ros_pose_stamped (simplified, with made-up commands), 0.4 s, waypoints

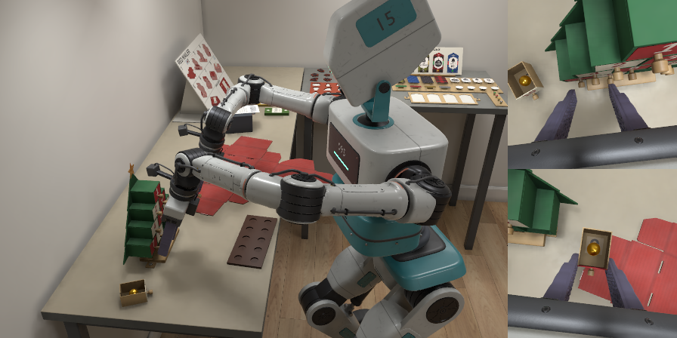R 523 -195 868, 32 -13 -94, -38 -92 0, 46. L 618 16 862, 32 -12 -94, -34 -94 1, 56. Base. Camera 587 1027 1649, -17 -85 -50, -98 21 -3
right_pose: {position: {x: 0.5226, y: -0.1949, z: 0.8675}, orientation: {x: 0.966, y: -0.192, z: 0.172, w: 0.035}}
right_gripper: {position: 0.0458}
left_pose: {position: {x: 0.6180, y: 0.0159, z: 0.8623}, orientation: {x: 0.970, y: -0.171, z: 0.170, w: 0.034}}
left_gripper: {position: 0.0558}
base: {forward: 0.0000, left: 0.0000, turn_left: 0.000}

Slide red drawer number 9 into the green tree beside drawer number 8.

right_pose: {position: {x: 0.4957, y: -0.1336, z: 0.8606}, orientation: {x: 0.964, y: -0.203, z: 0.170, w: 0.033}}
right_gripper: {position: 0.0446}
left_pose: {position: {x: 0.6051, y: 0.0394, z: 0.8708}, orientation: {x: 0.974, y: -0.145, z: 0.172, w: 0.029}}
base: {forward: -0.0001, left: 0.0000, turn_left: 0.000}
